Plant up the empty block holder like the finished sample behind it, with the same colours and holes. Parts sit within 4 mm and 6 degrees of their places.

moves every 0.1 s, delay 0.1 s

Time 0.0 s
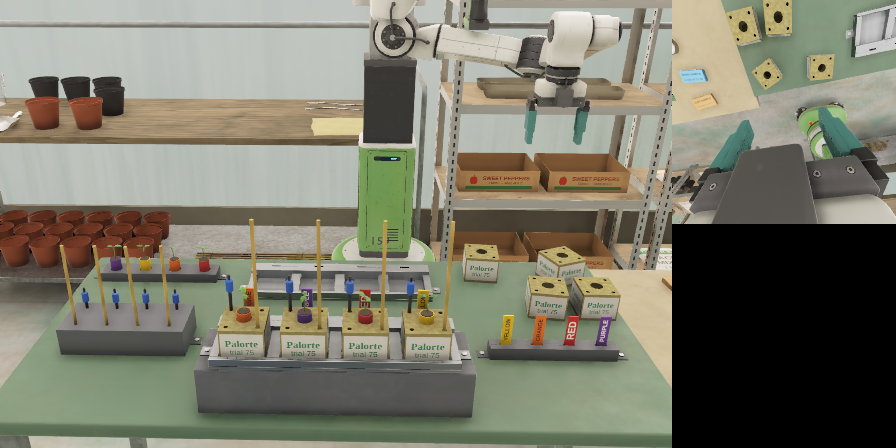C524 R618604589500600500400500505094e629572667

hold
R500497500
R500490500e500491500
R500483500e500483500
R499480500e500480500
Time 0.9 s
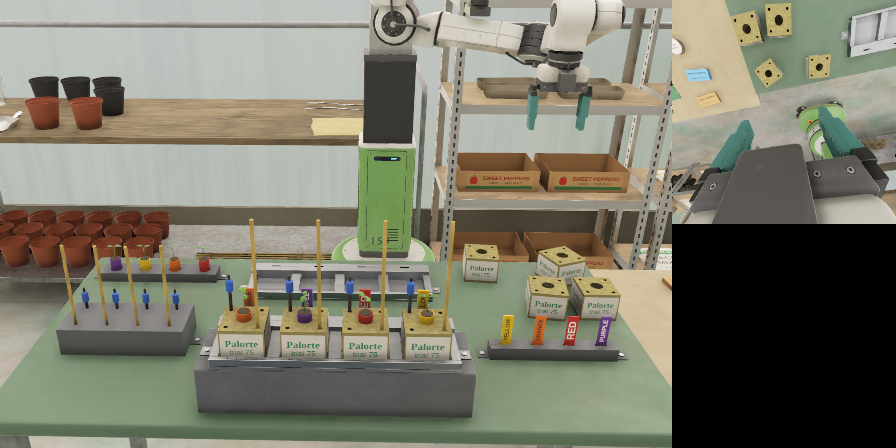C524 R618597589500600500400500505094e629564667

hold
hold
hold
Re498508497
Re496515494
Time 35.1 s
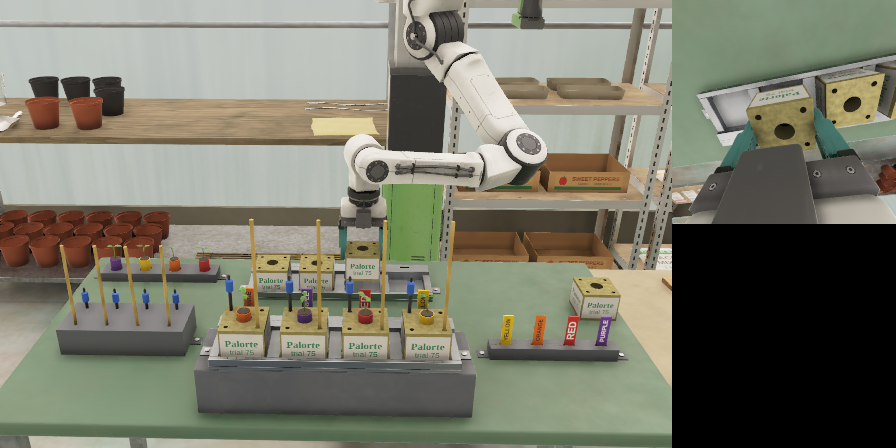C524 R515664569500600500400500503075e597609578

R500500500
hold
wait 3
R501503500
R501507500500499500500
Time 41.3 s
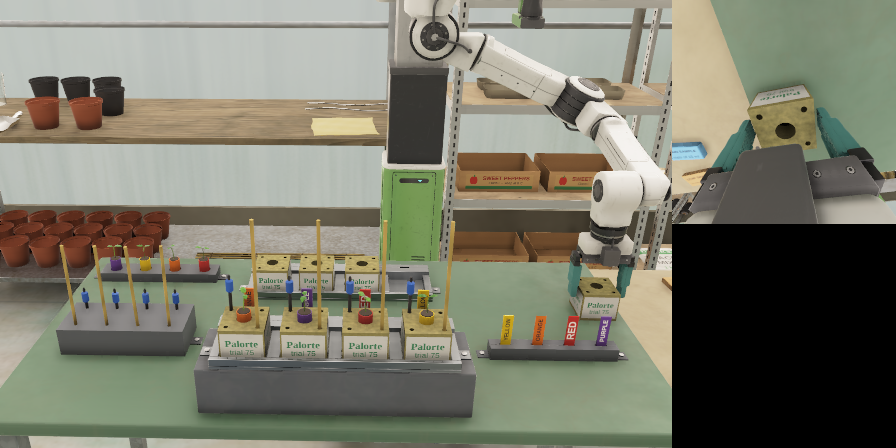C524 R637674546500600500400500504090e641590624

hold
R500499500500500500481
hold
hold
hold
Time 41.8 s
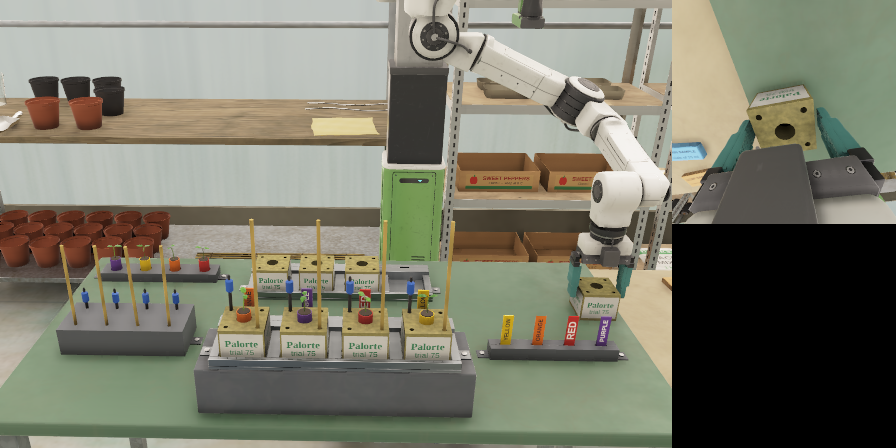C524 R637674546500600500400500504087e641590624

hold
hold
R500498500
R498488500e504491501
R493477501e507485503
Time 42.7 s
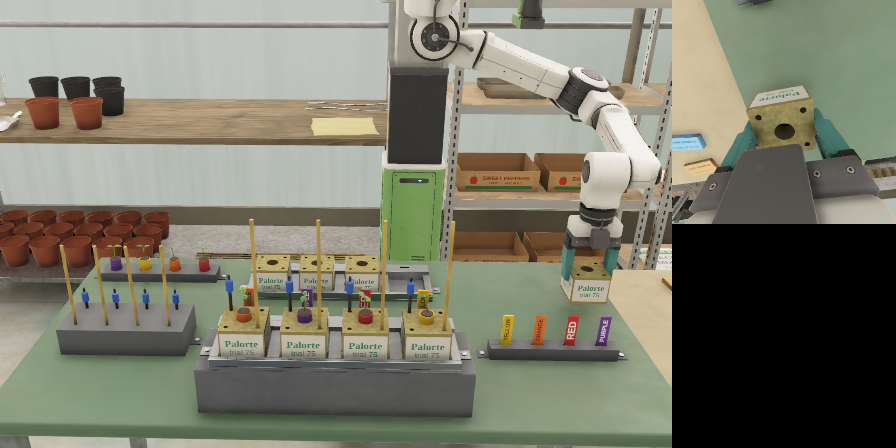C524 R629663548500600500400501505075e644585626

R449487511e500498495
R448489511e499499492
R447491511e496503487
R447493512e494507485
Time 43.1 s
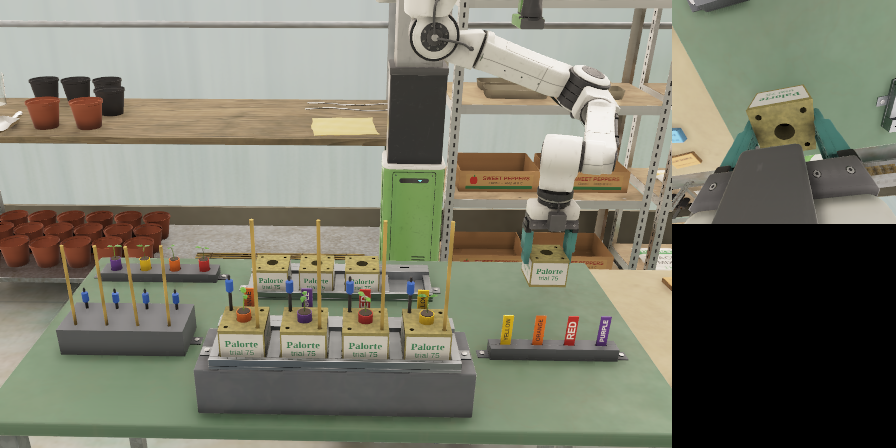C524 R607657552501600500400501504075e644584625

R447495512e493509482
R448496512e490511479
R447498512500499500500e488512476
R447499511
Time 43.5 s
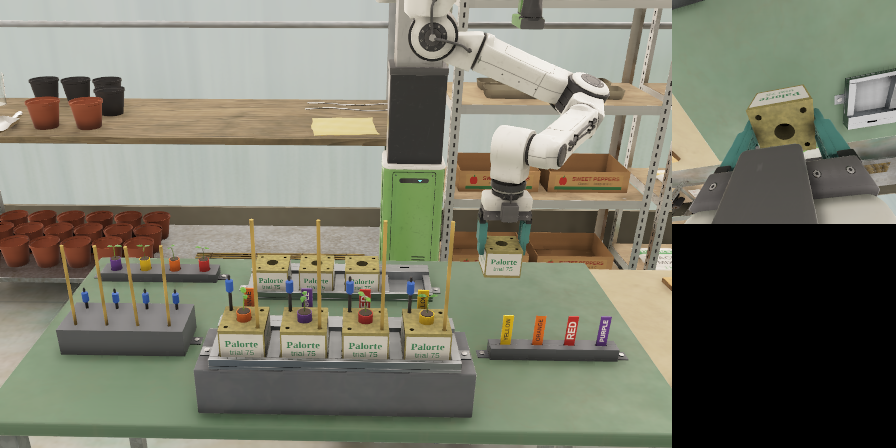C524 R585655558500600500400500504075e641588618

R447500511
R447502511
R448504511500500501500
R449507511e472519470
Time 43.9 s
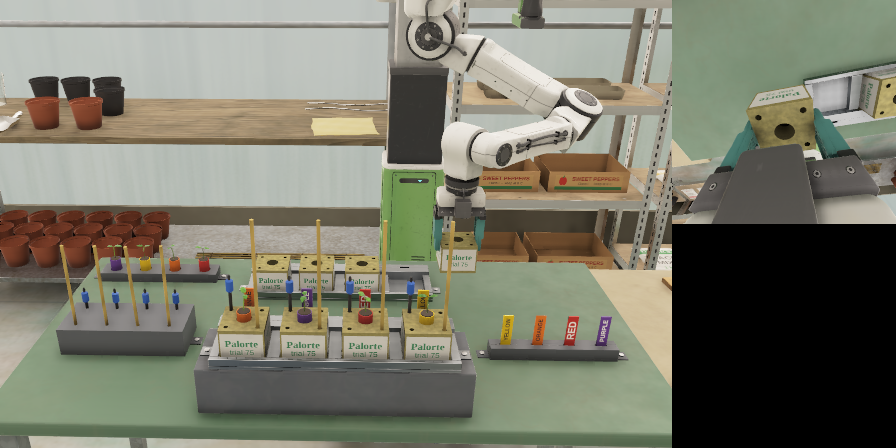C524 R562655563501600500400501503075e633595605

R454511511
R461514509
R475516506
R488517503
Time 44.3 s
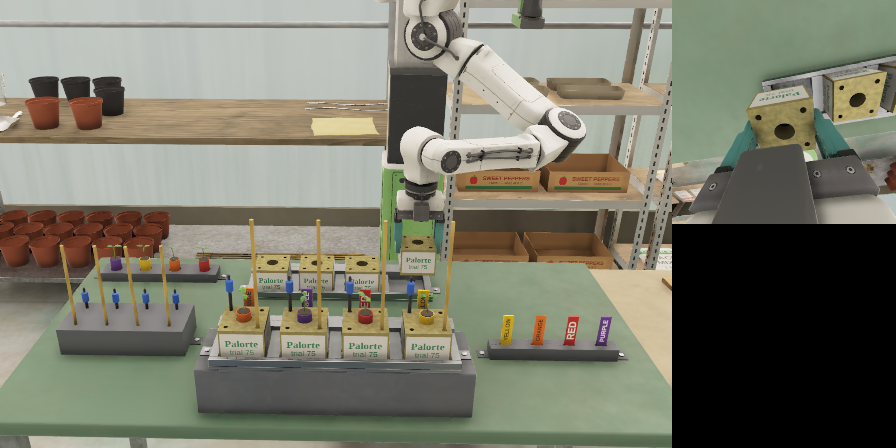C524 R543660567500600500400500503075e621603595

R496512501
R499506500
hold
hold
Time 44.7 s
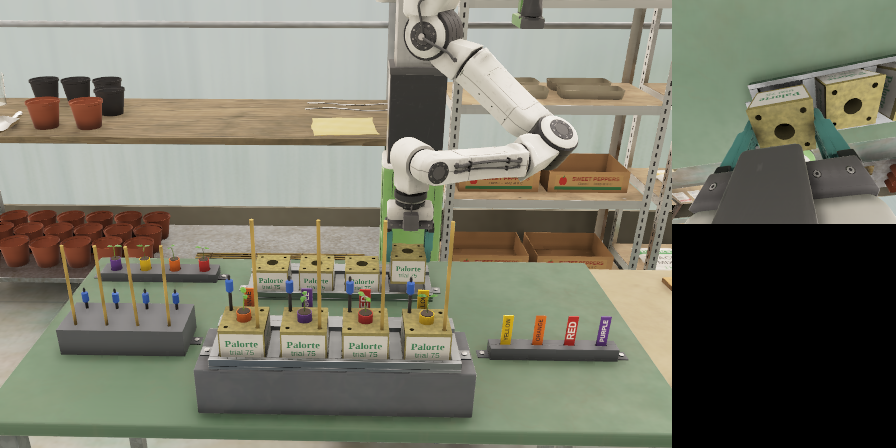C524 R540665568500600500400500503075e618606594

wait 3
R500503500
R500507499500499500500
R500510500
R500511501
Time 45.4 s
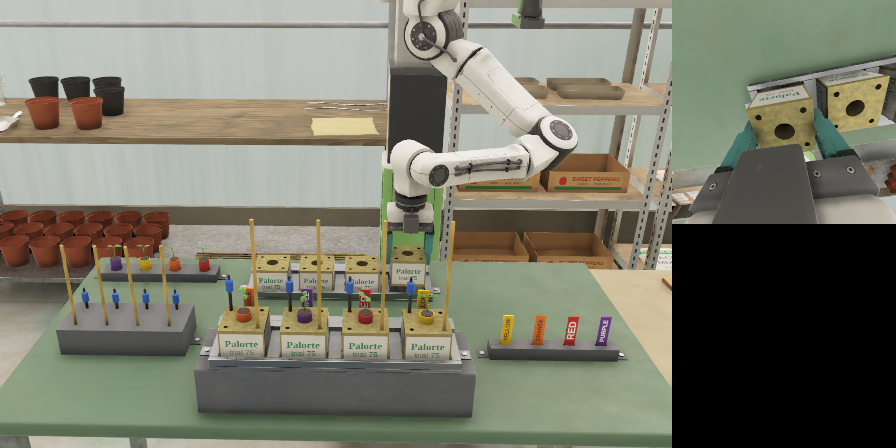C524 R540667568500600500400500503075e618607595

R500512501
R500511500
R500508500
R500504500
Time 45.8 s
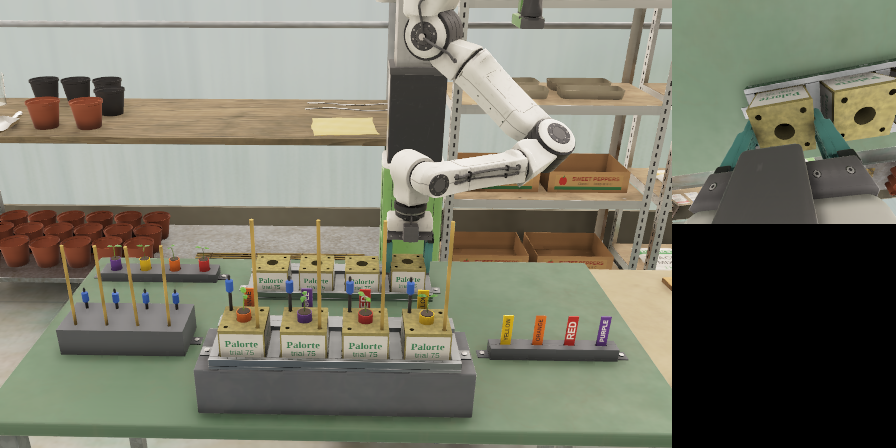C524 R540672568500600500400500503075e618609596

hold
R500500500
hold
hold
R500500500500500500511
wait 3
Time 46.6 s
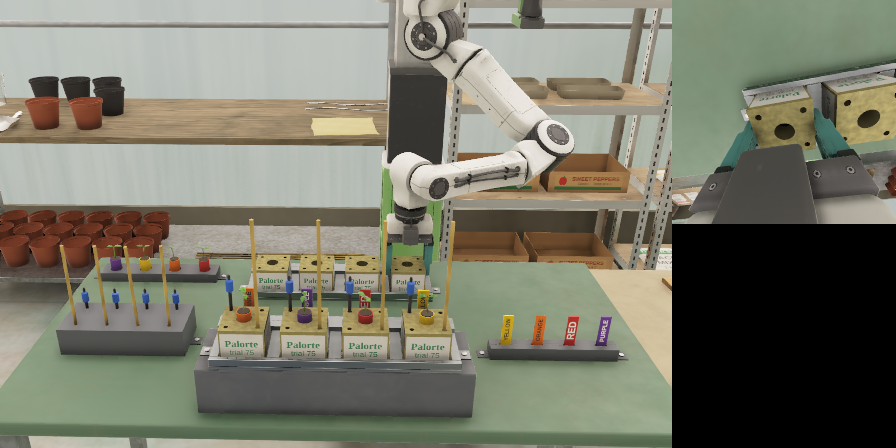C524 R540673568500600500400500503075e617609597

hold
hold
R500493500
R500480500e502491493
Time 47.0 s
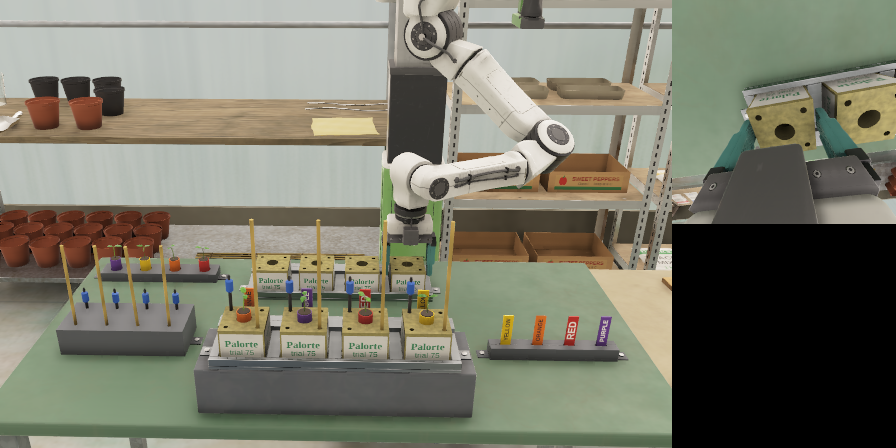C524 R540673568500600500400500502086e617609597

R500467499
R502459497
R506461491500505500500
R512470483500512500500
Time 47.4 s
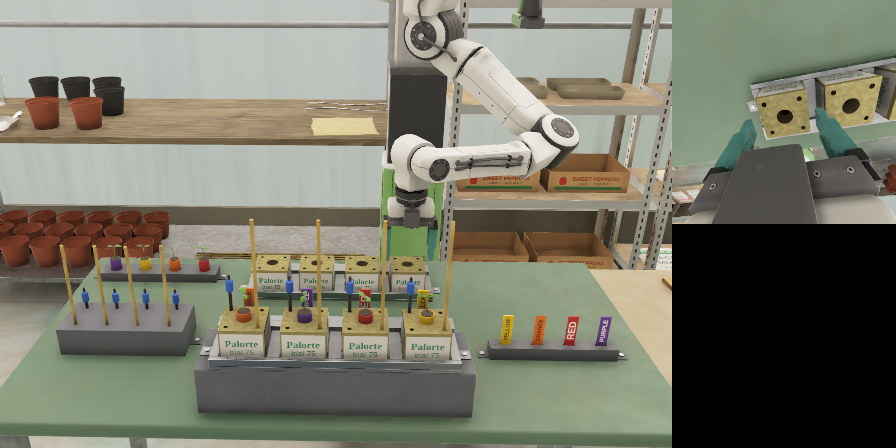C524 R540661567500600500400500503086e619604593

R516480477500516500500
R517487476500518500500
R517491476500519500500
R517493475500519499500
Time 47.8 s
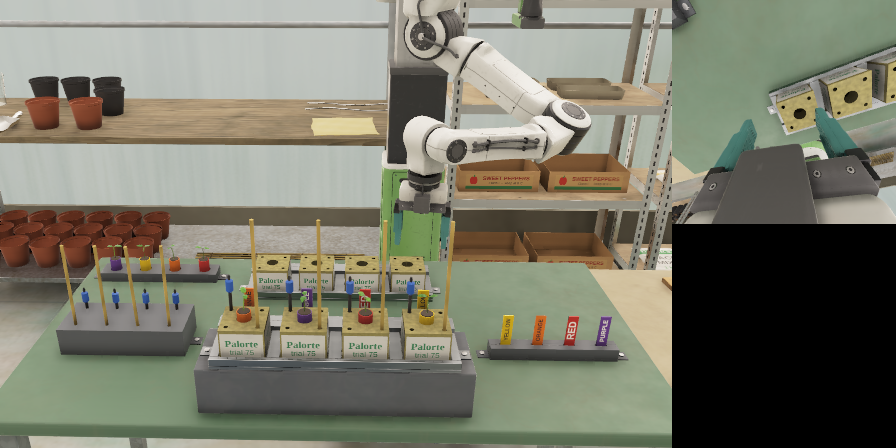C524 R546651559500600500403500524086e623595590

R517494474500519499500
R517496475500519500500
R517497475500519500500
R517497475500519500500e504484495
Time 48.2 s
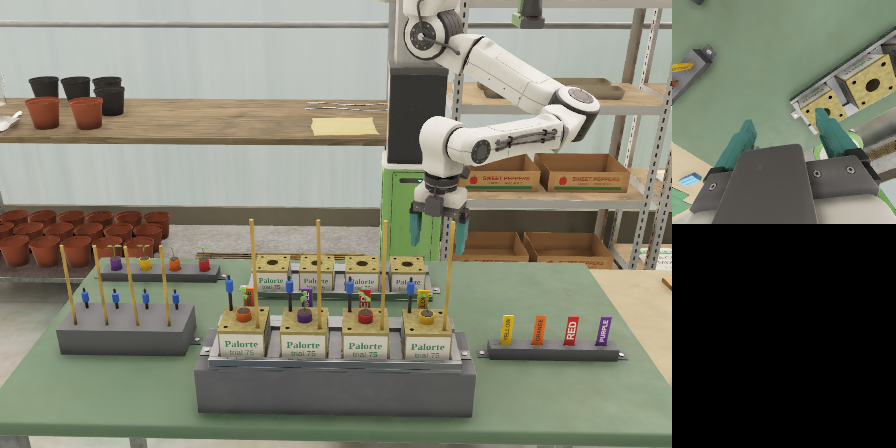C524 R553648548500600500413500550086e625588588

R517498475500519500500e503485495
R518499475500519500500e502488496
R517499475499519500500e501489496
R517500475499519500500
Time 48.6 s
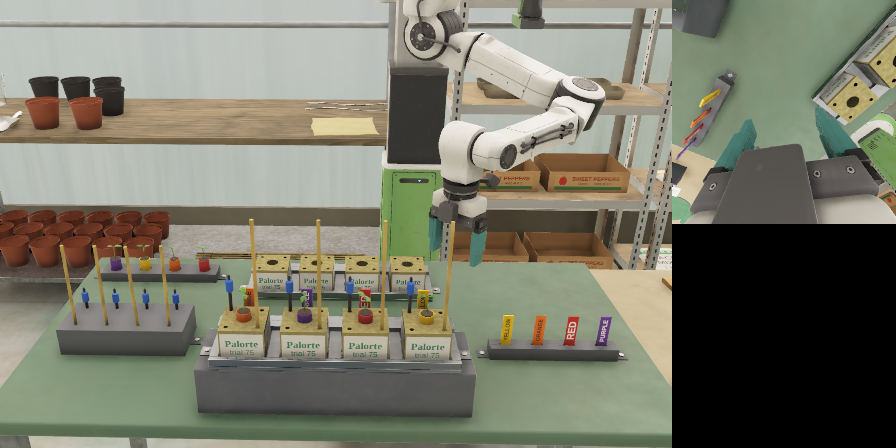C524 R560648537500600501431500572086e626582586

R517501476500519500500
R517502475500519500500
R517502475499519500500
R517503475499519500500
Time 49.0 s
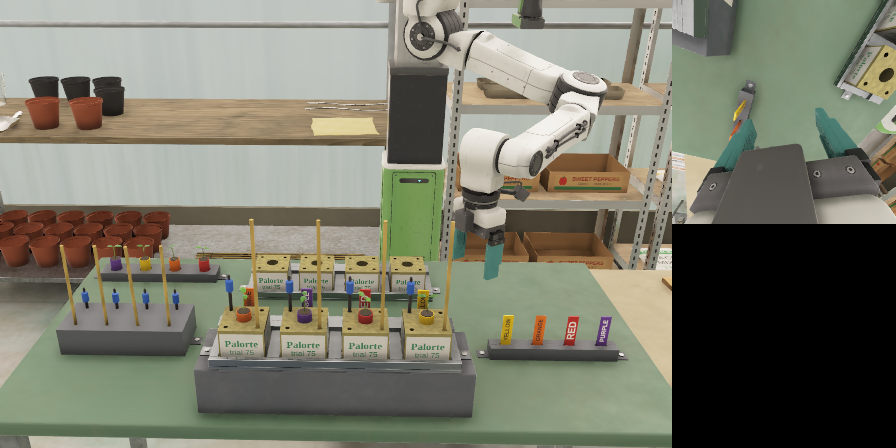C524 R568648526500600500454500589086e626578583

R517505475500519500500
R516507475500519500500
R516509477500519500500
R516512478499519500500
